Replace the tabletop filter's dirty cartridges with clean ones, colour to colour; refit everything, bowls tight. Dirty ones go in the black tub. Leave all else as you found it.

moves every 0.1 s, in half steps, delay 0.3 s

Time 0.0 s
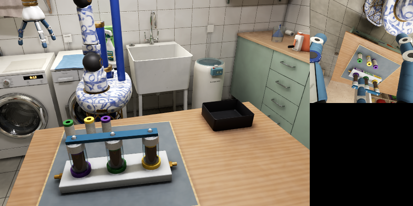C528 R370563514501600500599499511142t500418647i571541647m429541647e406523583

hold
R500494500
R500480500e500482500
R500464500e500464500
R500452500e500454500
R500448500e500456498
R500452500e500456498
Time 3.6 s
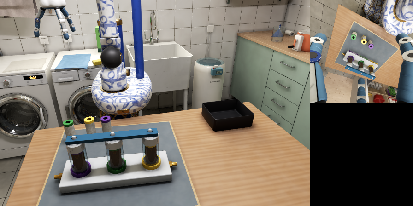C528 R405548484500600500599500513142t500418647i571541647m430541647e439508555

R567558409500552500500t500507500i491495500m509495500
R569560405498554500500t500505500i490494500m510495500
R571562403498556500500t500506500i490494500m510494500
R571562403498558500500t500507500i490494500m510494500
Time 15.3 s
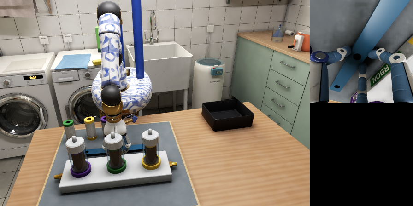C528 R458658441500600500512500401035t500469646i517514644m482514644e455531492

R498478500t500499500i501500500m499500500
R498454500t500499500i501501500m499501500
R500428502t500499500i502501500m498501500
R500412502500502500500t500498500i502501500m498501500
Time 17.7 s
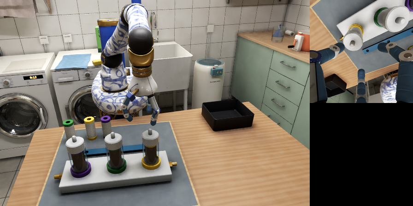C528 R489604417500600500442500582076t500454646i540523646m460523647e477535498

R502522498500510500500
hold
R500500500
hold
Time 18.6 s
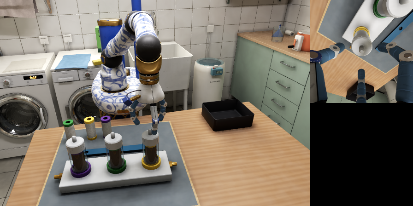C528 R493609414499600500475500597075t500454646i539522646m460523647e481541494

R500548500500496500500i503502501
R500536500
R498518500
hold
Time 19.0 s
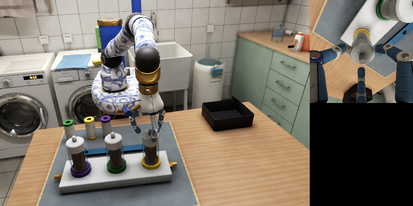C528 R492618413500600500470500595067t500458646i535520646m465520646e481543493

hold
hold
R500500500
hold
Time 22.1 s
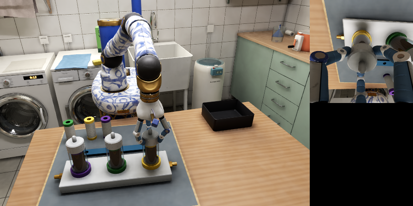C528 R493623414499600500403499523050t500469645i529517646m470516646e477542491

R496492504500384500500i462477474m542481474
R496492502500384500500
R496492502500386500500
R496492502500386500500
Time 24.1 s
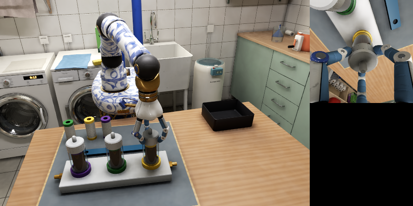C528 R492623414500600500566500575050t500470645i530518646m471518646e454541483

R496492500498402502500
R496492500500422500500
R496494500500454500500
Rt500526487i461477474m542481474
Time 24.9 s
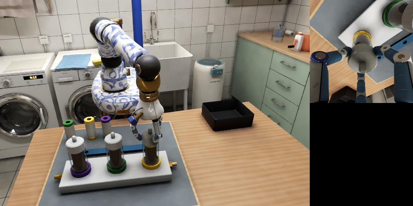C528 R493623413501600500452500588050t500470645i528519646m469517646e449544480

R500496500500508500500t500499500i500501500m499500500
R500498500500514500500t500499500i501501500m499500500
R500498502500536500500t500498500i501501500m499500500
R502498502500562500500t500498500i502501500m499500500
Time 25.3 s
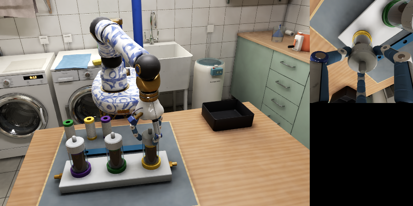C528 R493623413501600500454500589052t500469646i529519647m468518647e449544480

R502500504500588500500t500492500i505502499m496502499
R500500504500606500500i505502500m497503500
R500498502500614500500t500494501i503501500m499502500
R500498502500614500500i501500500
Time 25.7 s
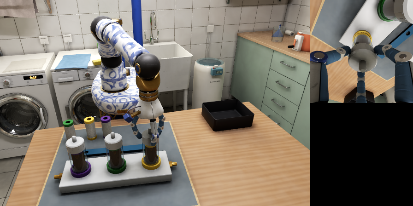C528 R493622413501600500478500598057t500467646i532520647m466519647e450543481

R500500502500614500500i500499500
R500498502500614500500
R500498502500614500500
R500500502500614500500
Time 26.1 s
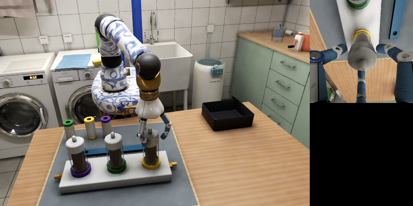C528 R493622414500600500554500584067t500459647i536522647m464521647e454541483

R500500500500614500500
R500498500500614498500
R500498500498616498500
R500498500500614500500
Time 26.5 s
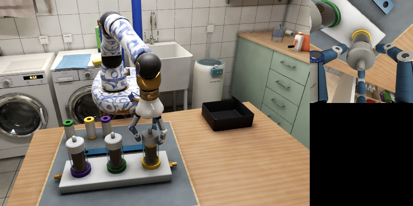C528 R493622414500600500599500516067t500459647i536521647m464521647e459540485

R500500500500614500500
R498500500500614500500
R498498502500614498500
R500498502500614498500
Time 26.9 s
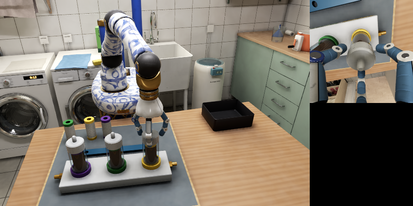C528 R493622414500600500578500437067t500459647i536521647m464521647e463539487

R500500500500614500500
R500500500500614500500
R500500500500614500500
R500500500500614500500e527506510
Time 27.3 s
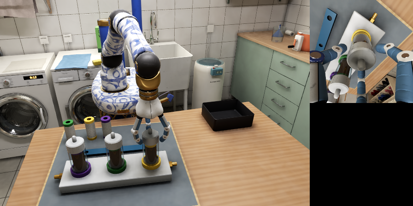C528 R493622414500600500505500400067t500459647i536521647m464521647e467539489

R500500500500614500500
R500498500498614500500
R498498500500614500500
R498500502500614500500
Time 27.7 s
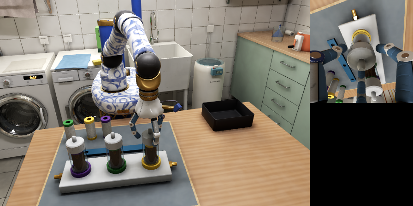C528 R493622414500600500430500429067t500459647i536521647m464521647e472540490

R500502500500614500500
R500500500500616500500
R500498500500616500500
R500500500500612500500
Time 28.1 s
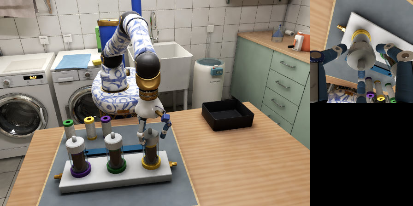C528 R492622414500600500400500505067t500459647i536521647m464521647e476541492

R500500502500598500500
R500500502500578500500
R500500500500544500500
R500500500500516500500
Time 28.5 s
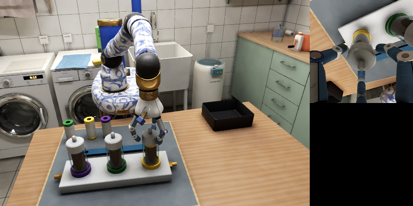C528 R492622414500600500437500577067t500459647i536521647m464521647e480543493

hold
hold
hold
hold
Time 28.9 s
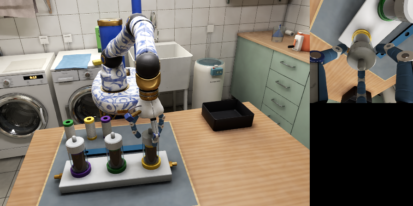C528 R492622414500600500469500595067t500459647i536521647m464521647e482543493

R498500500
R498502500
hold
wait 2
Rt500506500i495497500m505497500
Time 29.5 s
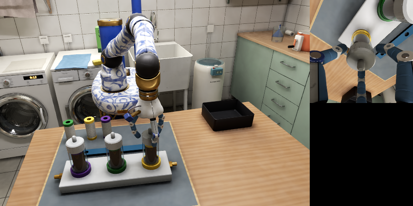C528 R492622414500600500469500595067t500459647i536521647m464521647e482543493

Rt500511500i491494500m510494500
Rt500512500i490494500m510494500
Rt500502499i497498499m503498499
Rt500508497i490494496m510494496
Rt500515494i482490492m518489492
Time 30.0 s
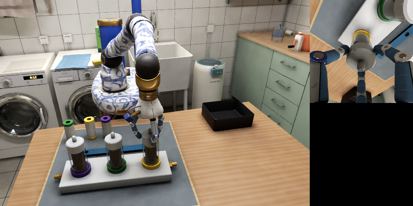C528 R492622414500600500469500595055t500465647i530518647m470518647e482543493

R500498500500484500500t500518494i480488492m521488491
R500498500500454500500
R500498500500424500500i481488492
R500498502500402500500t500516494
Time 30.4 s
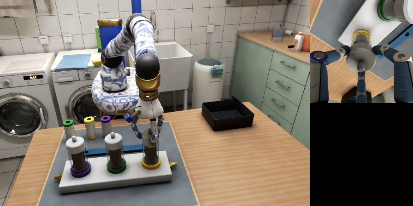C528 R492622414500600500468500595052t500466646i529517646m471517646e482543493

R500498502500390500500
R500498500500384500500
R500496500500384500500
R500496500500384500500
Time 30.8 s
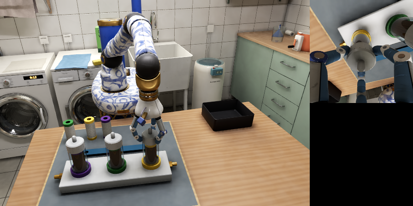C528 R492622414500600500421500561052t500466646i529517646m471517646e479542493

R500496502500384500500
R500496502500384500500
R500498500500384500500
R500498500500384500500
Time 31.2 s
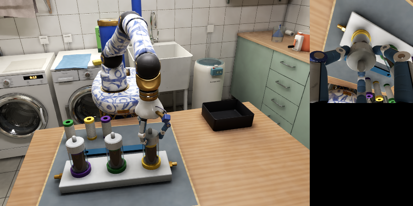C528 R492622414500600500402500481052t500466646i529517646m471517646e475541491

R500496502500386500500
R500496502500386500500
R500498500500384500500
R500498500500384500500
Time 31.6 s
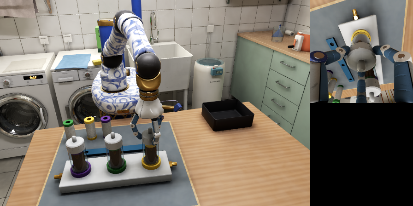C528 R493622414500600500449500414052t500466646i529517646m471517646e470539490

R500498500500384502500
R500498500500384502500
R500498500502384502500i481487492m519488492
R500498500502386500500
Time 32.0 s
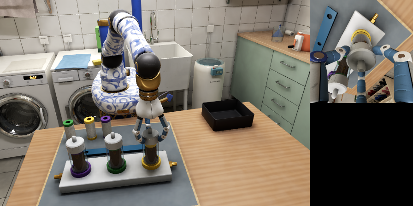C528 R493622414500600500530500405052t500466646i529517646m471517646e466539489

R500498500500386500500
R500498500500384500500
R500498500500384502500
R500498500500384502500
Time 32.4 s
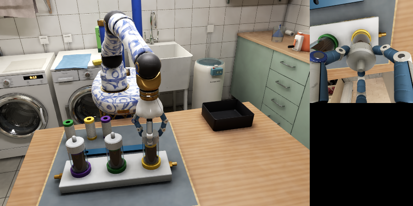C528 R493622414500600500591500459052t500466646i529517646m471517646e462539487

R500498500500384500500
R500498500500384500500
R500498500500384502500
R500498500500386502500
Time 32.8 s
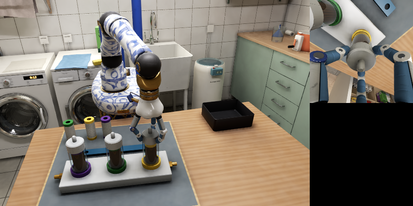C528 R493622414500600500591500542052t500466646i529517646m471517646e458540485

R500498500500386500500
R500498500500384500500
R502498500500392500500
R502498500500410500500
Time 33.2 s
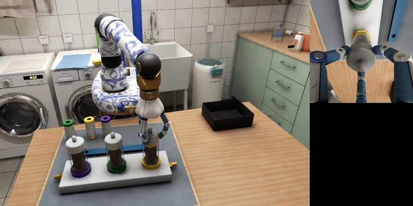C528 R493622414500600500530500595052t500466646i529517646m471517646e453541483

R502498500500438500500
R502498500500470500500
hold
Rt500516495i481486492
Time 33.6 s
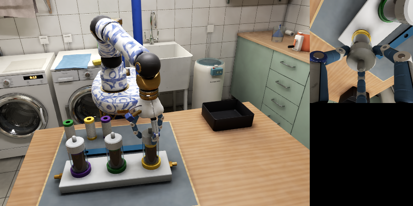C528 R493622414500600500459500591052t500466646i529517646m471517646e450543481

hold
Rt500508498i490493497m510494497
R500500500500506500500t500500499i499500500m500499500
R500500500500508500500t500499500i500501500m499500500
R500500500500508500500t500499500i501501500m499500500
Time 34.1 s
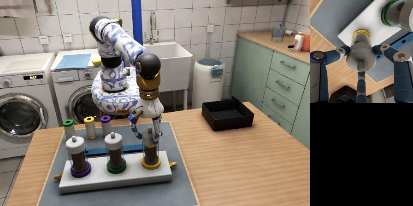C528 R493622414500600500452500588052t500466646i529517646m471517646e449543481

R500500500500524500500t500498500i501501500m498501500
R500500500500550500500t500498500i502501500m498501500
R500500500500576500500t500495500i504503500m495502500
R500498500498598500500t500496500
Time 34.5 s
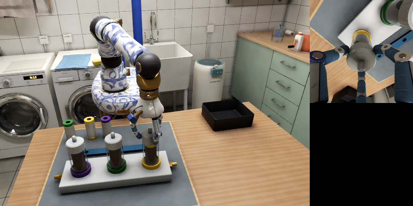C528 R493622414500600500457500590056t500464646i532518646m470518646e449543481

R500498500498610500500
R500498502500614500500
R500500500500614498500
R498498500498614500500
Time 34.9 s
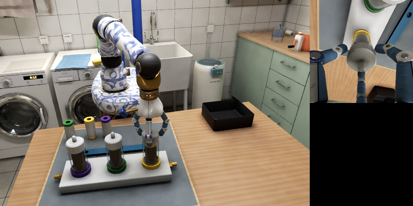C528 R493622414500600500516500599065t500459646i535520646m465520646e452542482

R498498500500614500500
R500500500500614500500
R500500500500614498500
R500498502500614500500
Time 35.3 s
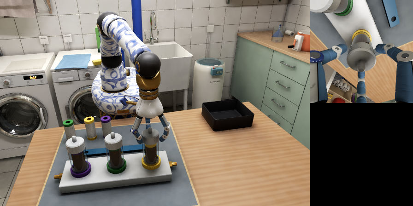C528 R493621414500600500584500555066t500459646i535521646m465520646e456540484

R500498500500614500500
R500500500500614500500
R498500500498614500500
R500498500498614500500
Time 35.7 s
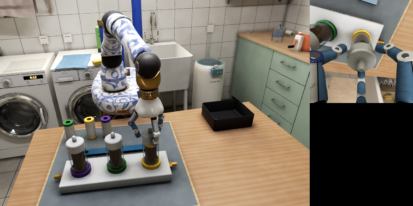C528 R493621414500600500597500474066t500459646i535521646m465520646e460539486

R500498500500614498500
R500500500500614498500
R498500500500614500500
R500500502500614500500
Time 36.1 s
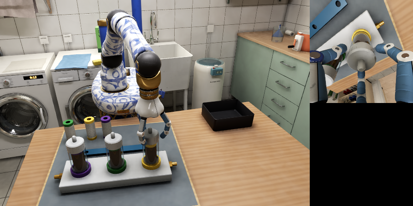C528 R493621414500600500546500411066t500459646i535521646m465520646e464539488

R500500500500614500500e527504510
R500500500500614500500
R500500500500614500500
R498500500498614500500
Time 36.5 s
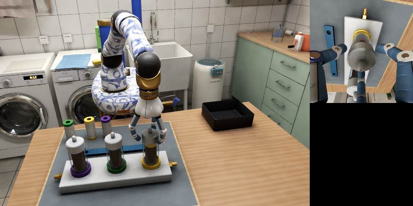C528 R493621414500600500465500406066t500459646i535521646m465520646e468539489

R500500500498614500500
R500500502500614500500
R500500500500616500500
R500498500500616500500
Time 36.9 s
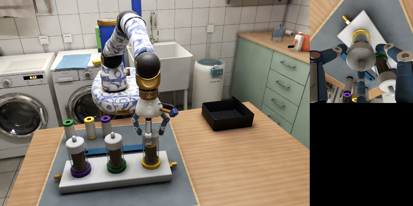C528 R492621414500600500407500463066t500459646i535521646m465520646e473540491

R500498500500614500500
R500500500500614500500
R500500500500606500500
R500500500500590500500
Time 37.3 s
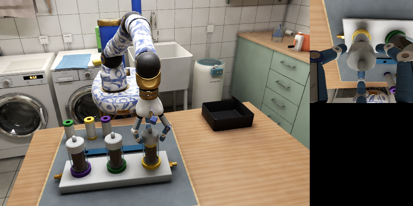C528 R492621414500600500411500545066t500459646i535521646m465520646e478541492

R498500500500562500500
R500500500500528500500
hold
hold
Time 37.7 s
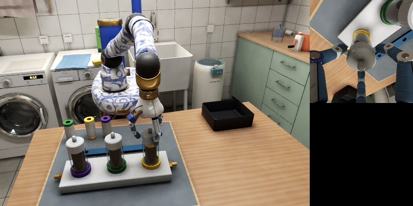C528 R492621414500600500462500593066t500459646i535521646m465520646e481543493

hold
Rt500505500i496497500m504498500
Rt500510500i491494500m509495500
Rt500511500i490494500m510494500
Rt500501500i498499500m502499500
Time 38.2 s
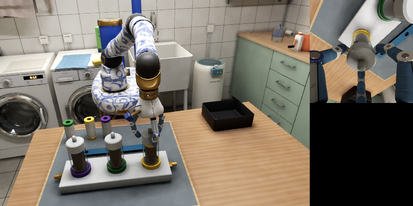C528 R492621414500600500468500595066t500459646i535521646m465520646e482543493

Rt500506498i491495497m508495497
Rt500513495i483490492m517490493
Rt500517494i479488491m521488491
hold
R500498500500484500500
